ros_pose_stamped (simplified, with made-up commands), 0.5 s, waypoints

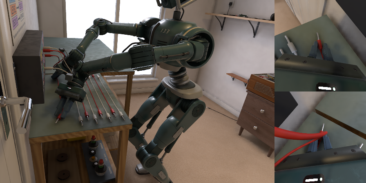R 620 -237 16, 51 -49 -71, -70 -71 0, 19. L 620 192 16, 49 51 -71, 72 -69 0, 19. Base. Camera 647 913 448, -40 -82 -41, -91 39 11
right_pose: {position: {x: 0.6199, y: -0.2372, z: 0.0156}, orientation: {x: 0.854, y: -0.351, z: 0.355, w: 0.144}}
right_gripper: {position: 0.0192}
left_pose: {position: {x: 0.6203, y: 0.1920, z: 0.0155}, orientation: {x: -0.850, y: -0.362, z: -0.352, w: 0.150}}
left_gripper: {position: 0.0193}
base: {forward: 0.0000, left: 0.0000, turn_left: 0.000}

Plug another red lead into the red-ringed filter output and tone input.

right_pose: {position: {x: 0.6196, y: -0.2369, z: 0.0150}, orientation: {x: 0.854, y: -0.351, z: 0.355, w: 0.144}}
right_gripper: {position: 0.0067}
left_pose: {position: {x: 0.6202, y: 0.1925, z: 0.0146}, orientation: {x: -0.849, y: -0.364, z: -0.351, w: 0.150}}
left_gripper: {position: 0.0059}
base: {forward: 0.0002, left: 0.0000, turn_left: 0.000}
